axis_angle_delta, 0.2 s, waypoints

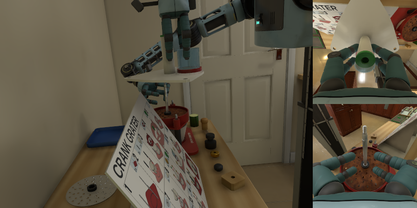R 470 -75 181, -59 69 -41, 76 65 0, 34, tips 18 -25 109, 19 25 110, -19 25 110, -19 -25 110. L 435 239 370, 0 0 -100, -1 -100 0, 20, tips 19 18 131, 19 -18 131, -19 -29 130, -19 30 131. Base. Camera 485 810 414, 2 -96 -27, -99 1 -10

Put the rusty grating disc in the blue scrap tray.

right position: -1.6 1.9 -2.3; gripper: 3.4; thumb: 0.0 0.0 0.0; index: 0.0 0.0 0.0; middle: 0.0 0.0 0.0; ring: 0.0 0.0 0.0
left position: 0.0 0.0 0.1; rotation: 0.81 -0.58 -0.04 0.1; gripper: 0.5; thumb: 0.0 -1.7 -0.6; index: 0.0 3.0 -1.6; middle: 0.0 3.2 -1.3; ring: 0.0 -3.1 -1.2
base: 0.0 0.0 0.0
